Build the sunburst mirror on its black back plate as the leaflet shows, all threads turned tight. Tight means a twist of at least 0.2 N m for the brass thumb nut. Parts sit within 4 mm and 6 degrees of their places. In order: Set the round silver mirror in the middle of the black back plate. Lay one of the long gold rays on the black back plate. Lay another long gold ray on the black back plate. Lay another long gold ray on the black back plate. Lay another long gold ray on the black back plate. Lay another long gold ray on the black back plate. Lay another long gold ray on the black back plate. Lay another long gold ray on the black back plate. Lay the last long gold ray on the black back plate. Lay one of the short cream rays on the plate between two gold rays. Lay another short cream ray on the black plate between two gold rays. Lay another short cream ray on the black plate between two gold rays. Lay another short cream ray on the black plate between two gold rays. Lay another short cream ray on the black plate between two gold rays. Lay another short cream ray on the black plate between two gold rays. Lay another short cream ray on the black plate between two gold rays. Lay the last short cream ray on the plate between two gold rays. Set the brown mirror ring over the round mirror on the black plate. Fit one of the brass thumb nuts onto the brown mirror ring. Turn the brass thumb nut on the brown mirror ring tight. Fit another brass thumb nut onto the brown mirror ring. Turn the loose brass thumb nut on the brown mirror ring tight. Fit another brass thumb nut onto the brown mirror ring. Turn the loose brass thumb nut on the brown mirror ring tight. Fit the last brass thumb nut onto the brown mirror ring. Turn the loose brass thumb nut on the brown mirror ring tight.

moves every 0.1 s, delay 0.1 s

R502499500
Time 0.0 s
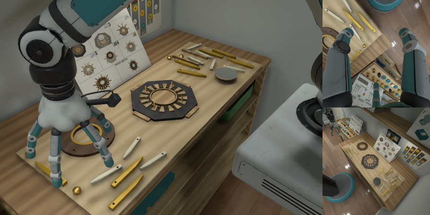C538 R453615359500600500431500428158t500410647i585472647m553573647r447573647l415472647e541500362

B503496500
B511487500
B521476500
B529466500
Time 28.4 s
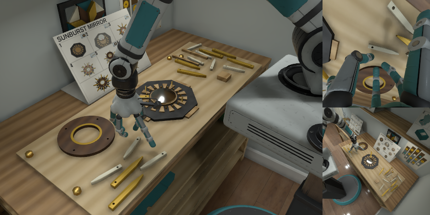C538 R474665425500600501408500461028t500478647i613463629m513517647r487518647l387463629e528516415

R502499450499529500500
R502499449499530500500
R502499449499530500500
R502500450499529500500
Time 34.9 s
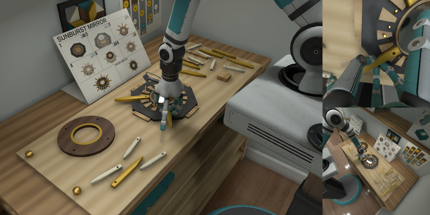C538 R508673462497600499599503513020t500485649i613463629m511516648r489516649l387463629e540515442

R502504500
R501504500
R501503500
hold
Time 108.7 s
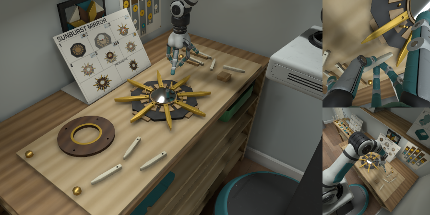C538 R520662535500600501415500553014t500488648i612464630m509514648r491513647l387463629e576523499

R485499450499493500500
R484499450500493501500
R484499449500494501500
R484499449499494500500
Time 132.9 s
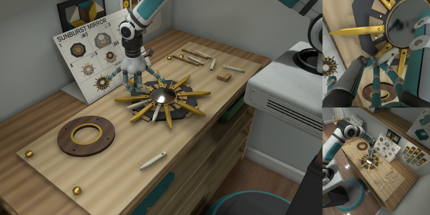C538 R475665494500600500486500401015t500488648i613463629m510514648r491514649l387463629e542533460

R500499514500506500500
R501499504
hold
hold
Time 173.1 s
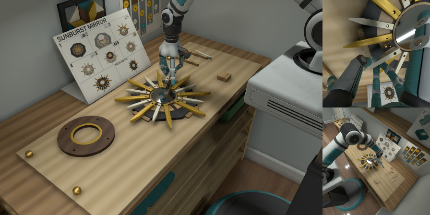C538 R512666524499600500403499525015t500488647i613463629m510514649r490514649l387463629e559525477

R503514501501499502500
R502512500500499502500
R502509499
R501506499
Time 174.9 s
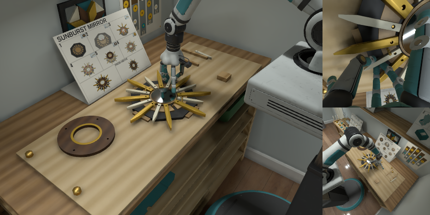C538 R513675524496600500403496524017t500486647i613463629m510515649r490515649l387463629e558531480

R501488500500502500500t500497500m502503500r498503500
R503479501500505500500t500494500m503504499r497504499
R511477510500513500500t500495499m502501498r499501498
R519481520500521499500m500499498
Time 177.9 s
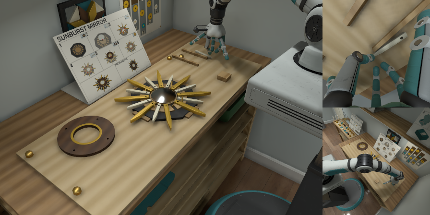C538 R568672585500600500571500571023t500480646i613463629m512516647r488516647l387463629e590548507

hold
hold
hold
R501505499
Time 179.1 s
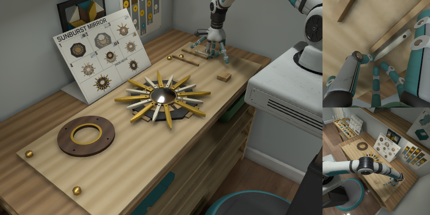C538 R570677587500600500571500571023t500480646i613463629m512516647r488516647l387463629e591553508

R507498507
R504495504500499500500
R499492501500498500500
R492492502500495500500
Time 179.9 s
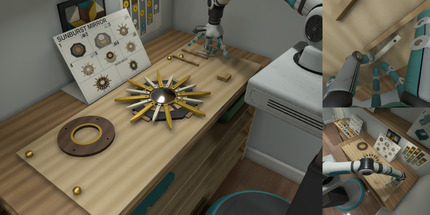C538 R566674592500600500561500580023t500480646i613463629m512516647r488516647l387463629e590557509

R488497503501493500500
R494498501
R498498500500499501500
hold
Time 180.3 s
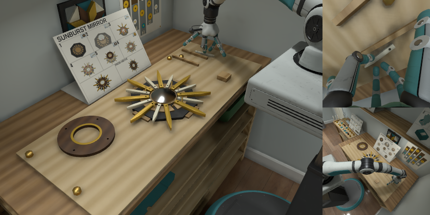C538 R562674593500600500554500584023t500480646i613463629m512516647r488516647l387463629e587560509

hold
R502505500500495500500
R502510502500491500500
R502511501500494500500
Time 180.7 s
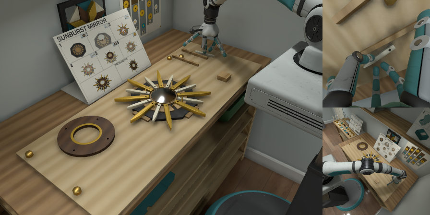C538 R562675594500600499549501587023t500480646i613463629m512516647r488516647l387463629e588561509

R501507500
R502504501
R503500503
R503499503
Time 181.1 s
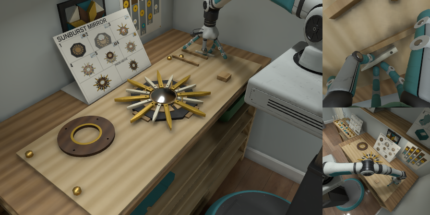C538 R563679595500600500546501589023t500480646i613463629m512516647r488516647l387463629e588566509

R502499503
R500499499t500501500
R499498497
R499498497
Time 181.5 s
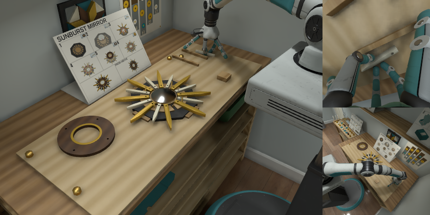C538 R563679596499600499546501589023t500481646i613463629m512516647r488516647l387463629e588568510

R500500498
hold
hold
hold
hold
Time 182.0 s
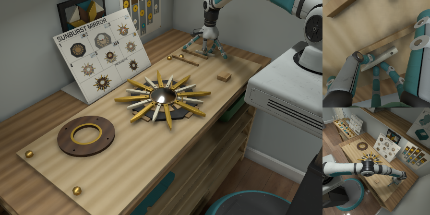C538 R563679596500600500546501589023t500481646i613463629m512516647r488516647l387463629e588567510

Rt500504500m498498500r501498500
hold
Rt500504500r502498500
Rt500504500m499498500
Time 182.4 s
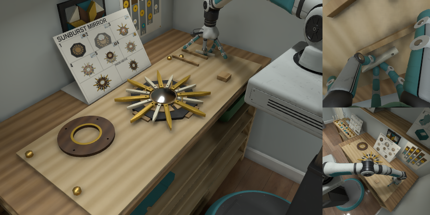C538 R563679596500600500546501589018t500484647i613463629m510514647r489514647l387463629e588567510

Rt500504499m499498500r502498500
Rt500504499m499498500
Rt500504499
Rm499498500r501498500
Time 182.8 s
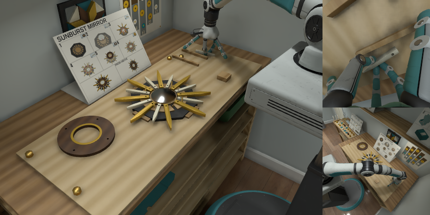C538 R563679596500600500546501589015t500487647i613463629m510513648r490514647l387463629e588567510

hold
Rr500497500
hold
hold
R499488494500501500500
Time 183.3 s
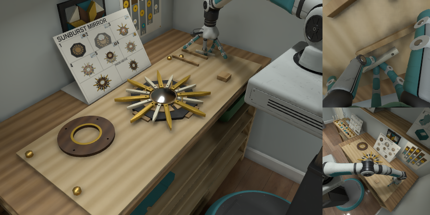C538 R563679596500600500546501589015t500487647i613463629m509513648r490513648l387463629e588567510

R497477488500503500500
R492471477501504500500
R488474464500505500500
R485479454500506500500
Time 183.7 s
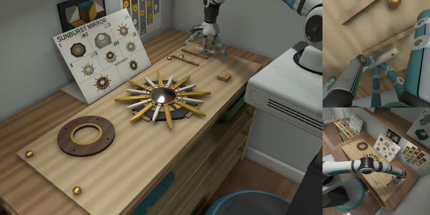C538 R561671590499600500550500587015t500487647i613463629m509513648r490513649l387463629e587554507

R484485450500506499500
R483490449499506499500
R483494448499506500500
R484496448499506500500
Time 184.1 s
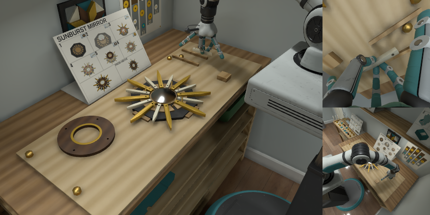C538 R554664570500600501557499582015t500487647i613463629m509513648r490513649l387463629e583534499

R484497449499506500500
R483498449500506500500
R483499448500506500500
R483499448499506500500
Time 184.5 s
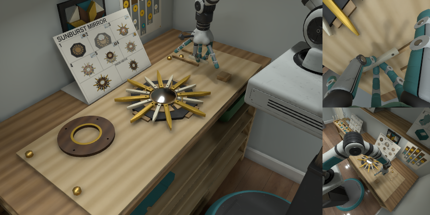C538 R546664547500600501565499576015t500487647i613463629m509513648r490513649l387463629e578523489

R484499449499506501500
R484500449500506501500
R484500449500506500500
R483499449499506500500
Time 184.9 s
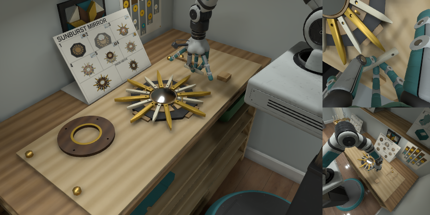C538 R540664527500600501571500570015t500487647i613463629m509513648r490513649l387463629e572515479

R483499449499506500500
R484499449499506500500
R484499450500506501500
R484499449500506501500
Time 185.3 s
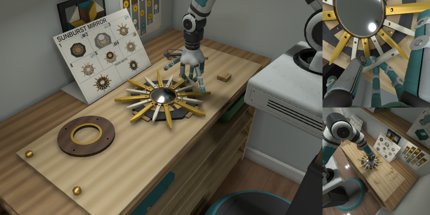C538 R531664502500600500578499563015t500487647i613463629m509513648r490513649l387463629e566511468

R484499449499506500500
R485500451499506500500
R486501454499506500500
R489503463499505500500
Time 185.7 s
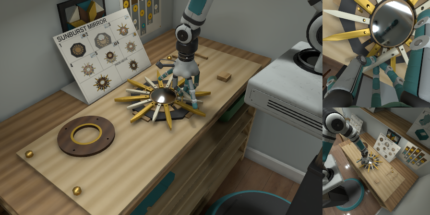C538 R523664479500600501584499555015t500487647i613463629m509513648r490513649l387463629e560509457

R492505474500503501500
R496504486
R500501496499501500500
hold
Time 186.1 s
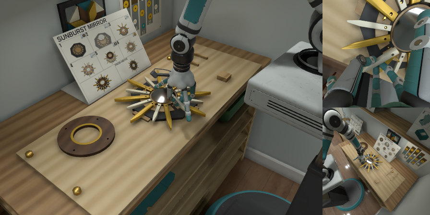C538 R519666467500600501586499551015t500487647i613463629m509513648r490513649l387463629e556509450

hold
hold
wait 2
R502499501
hold
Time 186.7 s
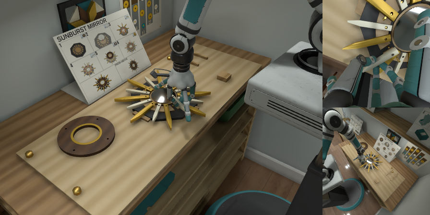C538 R519666467500600500587500550015t500487647i613463629m509513648r490513649l387463629e556509450

hold
hold
R501506498503500496500
R500513498505500493500
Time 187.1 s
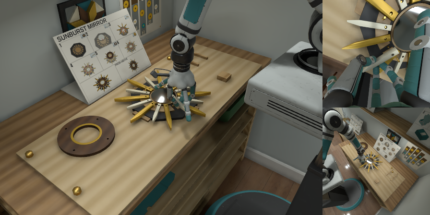C538 R519666467501600501587499550015t500487647i613463629m509513648r490513649l387463629e556509451

R499515499504499494500
R500513500502500496500
R501509500501500498500
R501506500
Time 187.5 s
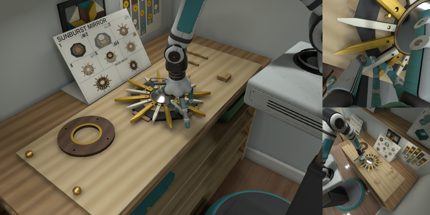C538 R519673467510599506586489550015t500487647i613463629m509513648r490513649l387463629e549515449

R502505500
R501504500
R501504500
R501503500
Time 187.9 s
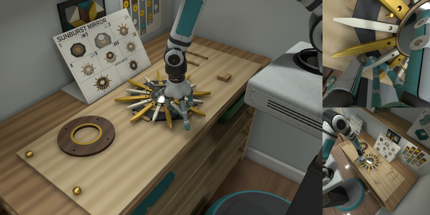C538 R519675467510599506586488550015t500487647i613463629m509513648r490513649l387463629e548518450

hold
hold
R502500501499500501500
R502500501498500502500
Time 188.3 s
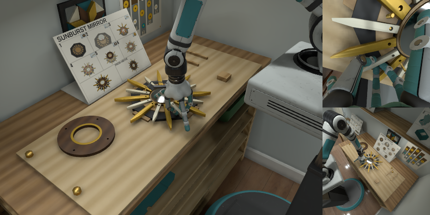C538 R519676467510599506586489550015t500487647i613463629m509514648r490513649l387463629e547518450

R502500501497500502500
R502500501497500501500
hold
hold
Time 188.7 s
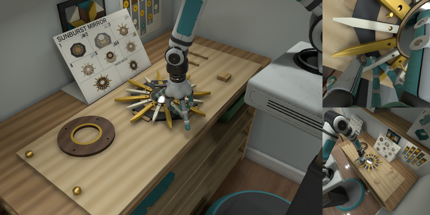C538 R519676467508600502586493551015t500487647i613463629m509514648r490513649l387463629e548518452

hold
Rt500501500m500499500r500499500
Rt500499500m500499500r500499500
Rm500501500r500501500
Rt500499500m501501500r499501500
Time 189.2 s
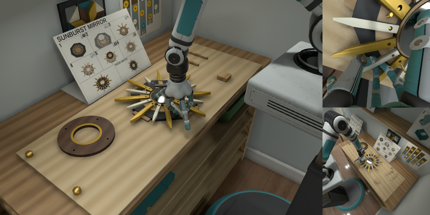C538 R519676467508600502586493551015t500487647i613463629m509514649r490514649l387463629e548518452

Rt500498500
R501498500m501501500r499501500
R499488499t500493500m504504499r497503499
R494477497499500501500m503503499r498502499
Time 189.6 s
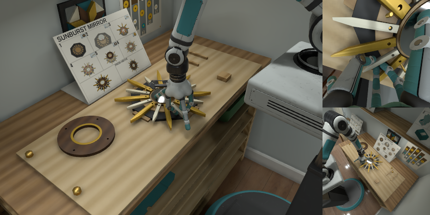C538 R519676467508600502586492551018t500486647i613463629m510515649r489515649l387463629e548518452

R479476492t500496500m501501499r499501499
R463482487500500501500t500499500m500499499r501500499
R452490483500500501500r501499499
R449496482
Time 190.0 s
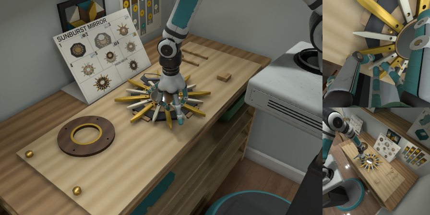C538 R510667464506600501586494551025t500480647i613463629m512517647r488516648l387463629e550514447

R449498483500500502500t500501500
R450498483
R450499482499501502500
R450499482499501502500
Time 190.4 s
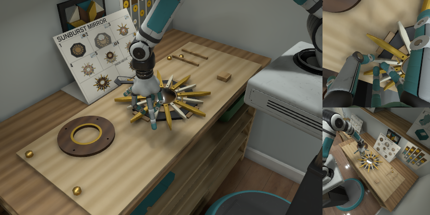C538 R487666456505600501586495551023t500481647i613463629m512516647r488516647l387463629e542521441

R449499482
R449499482500500502500
R450499482500500503500
R450499483
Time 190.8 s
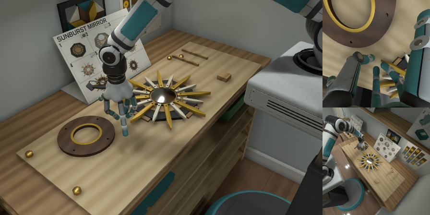C538 R463666448504600501587496550023t500481647i613463629m512516647r488516647l387463629e534533436

R451500483499500502500
R454501484499501502500
R463504487
R474507491500500502500
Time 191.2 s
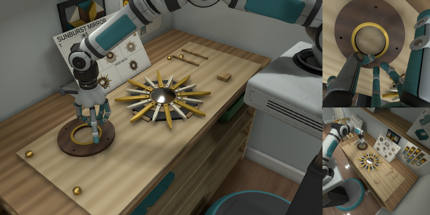C538 R444667441502600500587498550023t500481647i613463629m512516647r488516647l387463629e527550432

R488505495
R497501499
hold
hold
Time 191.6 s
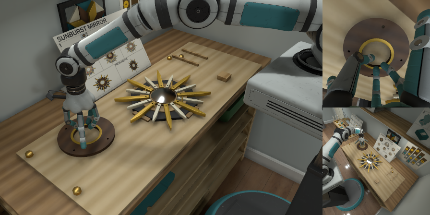C538 R434669438501600500587499549023t500481647i613463629m512516647r488516647l387463629e525560431

Rt500499500
Rt500485504m508512504r491512504
Rt500453505m528539505r472539505
Rt500427494m544561494r456560495
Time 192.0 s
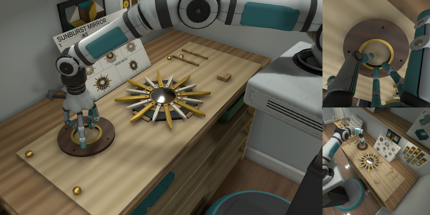C538 R434669438500600500587500549041t500471650i613463629m516523649r484523650l387463629e525560431

Rt500426479m543559484r454564479l501500500
Rt500451477m533545476r467545475
Rt500475483
hold
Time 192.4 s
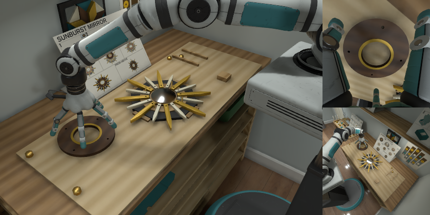C538 R434669438500600500587500549158t500393635i613463629m565590635r434591634l388463629e525560431

Rr498503497
Rt500494494
hold
hold
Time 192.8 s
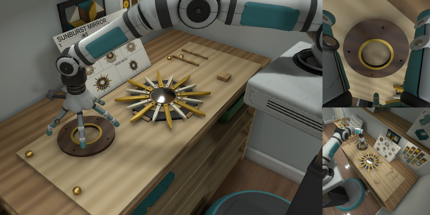C538 R434669438500600500587500549158t500383627i613463629m570596629r431596629l388463629e525560431

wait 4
R502498500
hold
R502498500
hold
hold
R502507500
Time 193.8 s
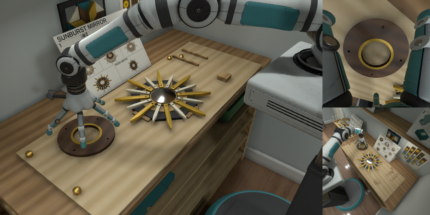C538 R434669438500600500587500549158t500383627i613463629m570596629r431596629l388463629e525560431

R502517500
R502523500
R502523500500500501500
R502519499
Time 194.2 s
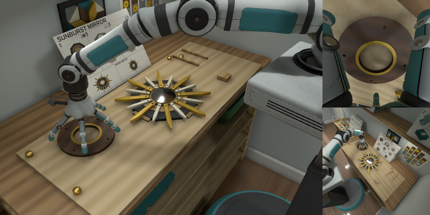C538 R434677438500600500587500549158t500383627i613463629m570596629r431596629l388463629e524566431

R502513499
R501505500
hold
hold
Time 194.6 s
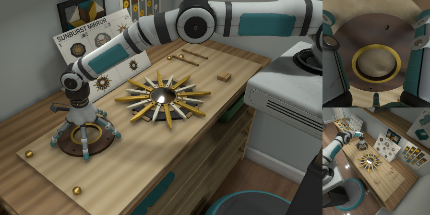C538 R434682438500600500587500549158t500383627i613463629m570596629r431596629l388463629e524571431

hold
Rt500503502i496501502m498497502r502497502l503501502
Rt500505504i494502503m497495503r503495504l505502503
Rr503495503l505502503
Rt500504503i497501501m497496502r503495503l505502503
Rt500506504i495502503m496496503r504496503l505502503
